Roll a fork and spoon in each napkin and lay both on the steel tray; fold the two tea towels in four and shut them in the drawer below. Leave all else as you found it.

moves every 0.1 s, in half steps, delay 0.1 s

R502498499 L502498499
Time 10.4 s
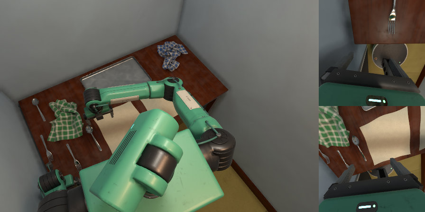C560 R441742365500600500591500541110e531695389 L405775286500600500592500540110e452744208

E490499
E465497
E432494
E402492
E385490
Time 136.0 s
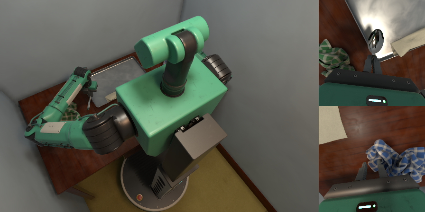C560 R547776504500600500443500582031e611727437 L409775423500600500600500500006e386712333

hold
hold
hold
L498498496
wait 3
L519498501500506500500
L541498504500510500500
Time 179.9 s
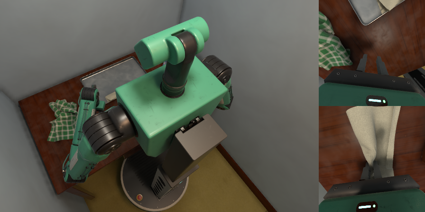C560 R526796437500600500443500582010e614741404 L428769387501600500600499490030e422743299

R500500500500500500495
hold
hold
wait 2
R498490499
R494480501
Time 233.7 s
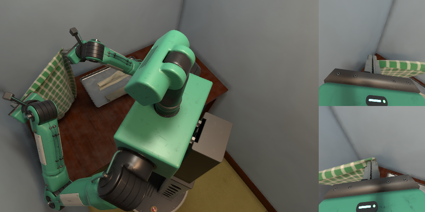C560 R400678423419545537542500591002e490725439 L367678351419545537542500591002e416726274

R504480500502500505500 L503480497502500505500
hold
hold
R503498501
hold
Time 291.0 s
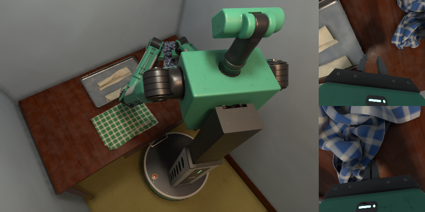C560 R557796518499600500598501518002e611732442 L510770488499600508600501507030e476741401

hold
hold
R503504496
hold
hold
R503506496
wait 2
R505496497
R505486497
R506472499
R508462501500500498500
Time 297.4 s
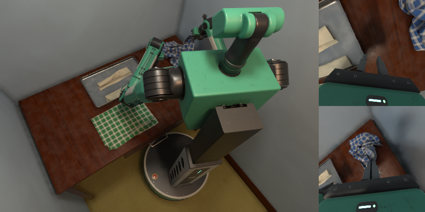C560 R577742529475590535596518522002e633736440 L510770488499600508600501507030e476741401

R486488512489500492500
R484488514487500490500
R482488513487500490500
R482488513487500492500
R484488514487500492500
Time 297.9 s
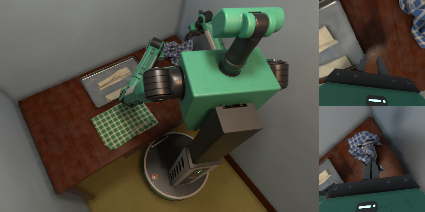C560 R573740533482595527597513520002e628730448 L510770488499600508600501507030e476741401

R484486514487500492500
R486486512489500492500
R487488508491500494500
R491492505495500495500
R498494502496500497500
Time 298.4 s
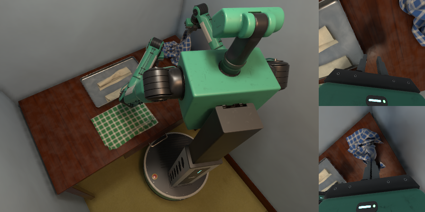C560 R569737537489598516598508519002e620721457 L510770488499600508600501507030e476741401

hold
hold
hold
R500498498
hold
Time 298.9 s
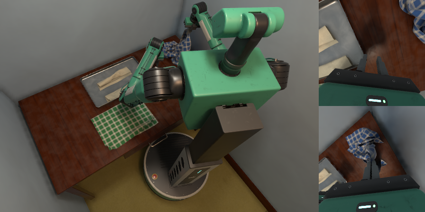C560 R568736537490598514598507519002e620720457 L510770488499600508600501507030e476741401

hold
hold
hold
hold
hold
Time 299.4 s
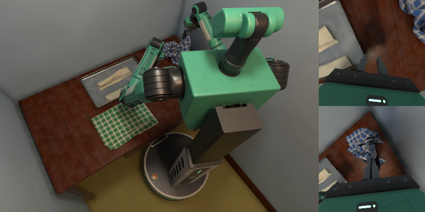C560 R568737537490598514598507519002e620720457 L510770488499600508600501507030e476741401

hold
hold
hold
R498498498
R492498497500498500500 B500500497
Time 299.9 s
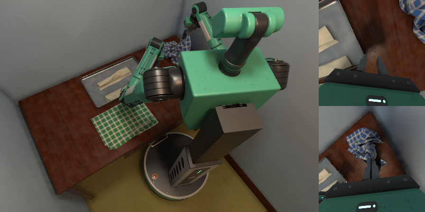C560 R568737537490598514598507519002e620720457 L510770488499600508600501507030e476741401

R483498495 B501499494
R475498494500496500500 B501498490
R465498493500494500500 B502497488
R459498492502494500500 B502497485
R449498489502492500500 B502497482
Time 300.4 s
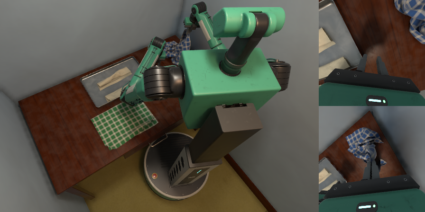C560 R568737537490598514598507519002e620719457 L514770490499600508600501505030e478741404

R443498489500492500500 B502497479
R439498487500492502500 B503496478
R437498488500490502500 B503496477
R437498489500490500500 B503496477
R439496488500492500500 B503496477
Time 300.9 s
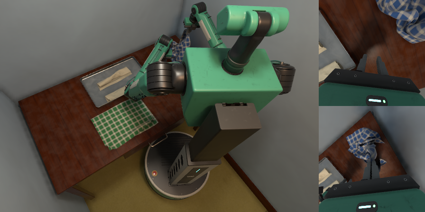C560 R568737537490598515598507519002e620716455 L525770496499600508600501498030e483741413

R439498485500492500500 B503496478
R442498489502492500500 B502496479
R448498490502492500500 B502497481
R456496490500492502500 B502497483
R464498491 B502498486
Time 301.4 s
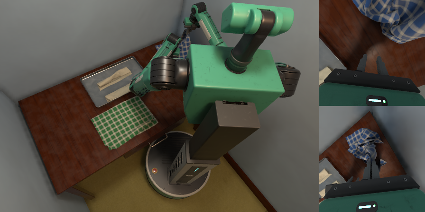C560 R568737537490598515598507519002e620713454 L538770501500600508599501490030e490741421

R474498495500496500500 B501498490
R482498495 B501499493
hold
hold
R502498498
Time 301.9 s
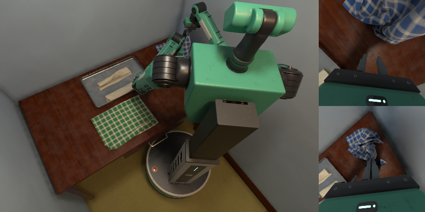C560 R568737538490598515598507519002e620711453 L544770503500600508599501486030e493741425

hold
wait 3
L511504489
L521512481498500500500
L535520472494500500500
L544524468494500500500
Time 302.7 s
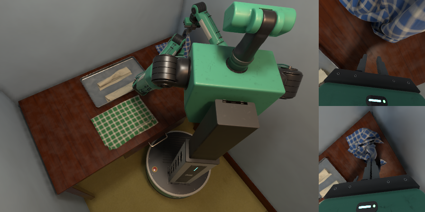C560 R568737538490598515598507519002e620711453 L546772501500600507599501487030e494741424

L550526469494500500500
L549526475494498500500
L545524486494498500500
L544522492494500500500
L544518502496500500500
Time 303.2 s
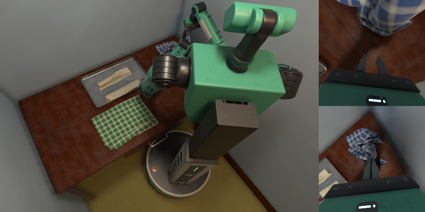C560 R568737538490598515598507519002e620711453 L558779495500600501599500487030e502744422

L547516510500498500500
L549516515
L553516519500498500500
L555514523500498500500
L556512527500496500500
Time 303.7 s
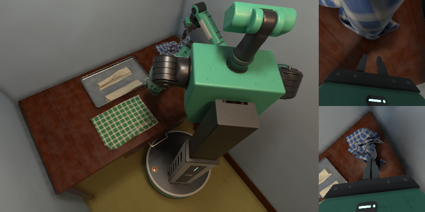C560 R568737538490598515598507519002e620711453 L571784499500600499599500489030e512743426

L552510527
L548508528
L540508532
L532506540
L525506547
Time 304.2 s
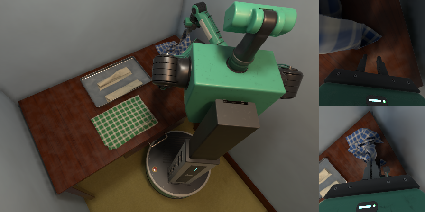C560 R568737538490598515598507519002e620711453 L583788507500600499600500490030e525739433

L521504551
L514502543
L510498532502500500500
L503498514
hold
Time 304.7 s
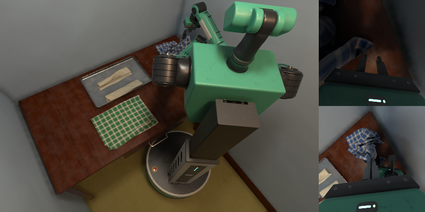C560 R568737538490598515598507519002e620711453 L587789519500600500600500491030e532732442

hold
hold
hold
hold
L500498498
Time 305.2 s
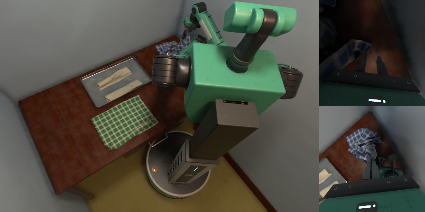C560 R568737538490598515598507519002e620711453 L587789519500600500600500491030e533731442

hold
hold
hold
hold
hold
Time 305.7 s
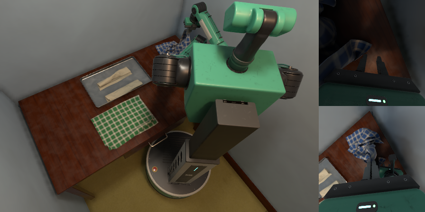C560 R568737538490598515598507519002e620711453 L587789519500600500600500491030e533731442

L500498500504496500500
L500496500508492500500
L500496502512490499500
L500494504514486501500
L500496504516484501500
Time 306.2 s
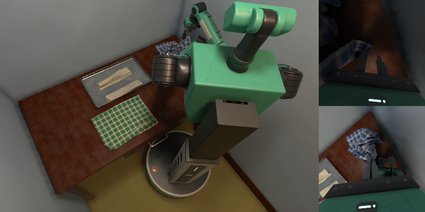C560 R568737538490598515598507519002e620711453 L587788519500600506600500496030e532733441

L498496504518486501503
L498496506518486499500
L498496508516484499500
L498498506516484501500
L498498508516484501500
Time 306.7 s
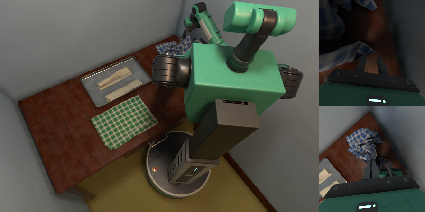C560 R568737537490598515598507519002e620711453 L587788521497598520599500511033e530736437

L497496512518486501500
L495498514518486501500
L491502519516486503500
L489502525516486503500
L489500523512488503500
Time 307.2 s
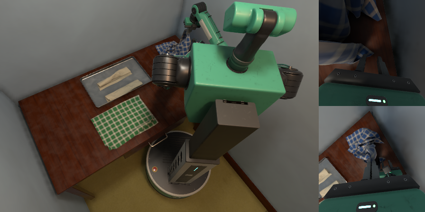C560 R568737537490598515598507519002e620711453 L585788526492594534597500524033e530738434

L493500516510492501500
L496500508506496502500
L498500500
hold
hold
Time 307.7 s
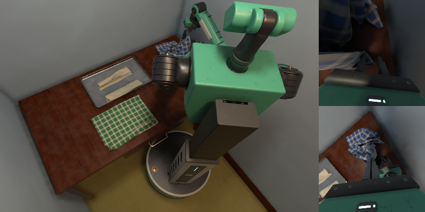C560 R568737538490598515598507519002e620711453 L584789529489591539596500528033e531737435

hold
hold
hold
hold
hold
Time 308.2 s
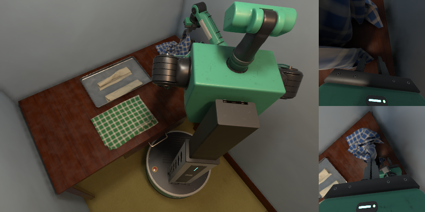C560 R568737538490598515598507519002e620711453 L584789529489591539596500528033e531737435

hold
hold
hold
hold
hold
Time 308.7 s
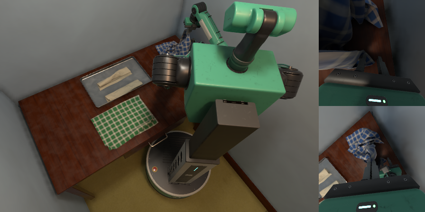C560 R568737538490598515598507519002e620711453 L584789529489591539596500528033e531737435

hold
hold
hold
hold
hold
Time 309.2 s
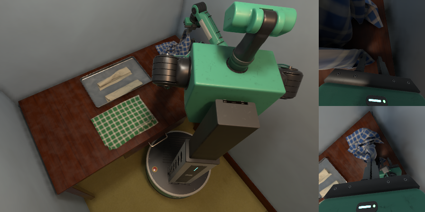C560 R568737538490598515598507519002e620711453 L584789529489591539596500528033e531737435

hold
hold
L502500498
L504504496500498500500e502494508
L504508496
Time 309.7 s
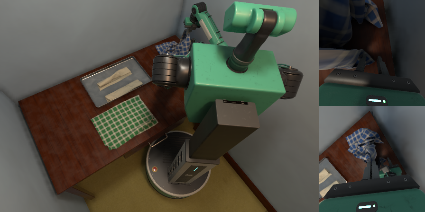C560 R568737538490598515598507519002e620711453 L584789529489591539596500528033e531737435

L504512496
L504514496
L502514496
L500510498
L500506498
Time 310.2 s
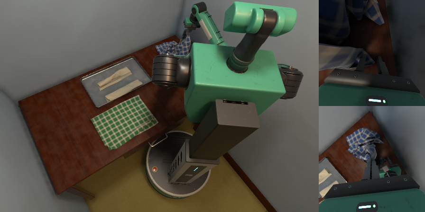C560 R568737538490598515598507519002e620711453 L584793528488591539596500529033e532737435

hold
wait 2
L500500498
hold
L500502500
L500502500
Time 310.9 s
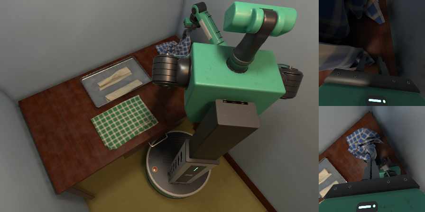C560 R568737538490598515598507519002e620711453 L584794528488591539596500529033e532737435

L500502500
L500502500
L500502502
L500502502
L500504500
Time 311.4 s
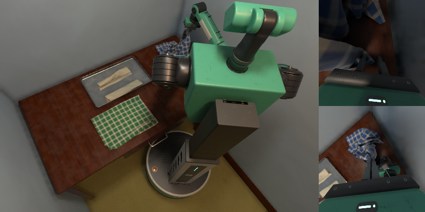C560 R568737537490598515598507519002e620711453 L584795529488591539596500529033e532737435

hold
L498502498498500500496
hold
L500502498500500500494
L500504498
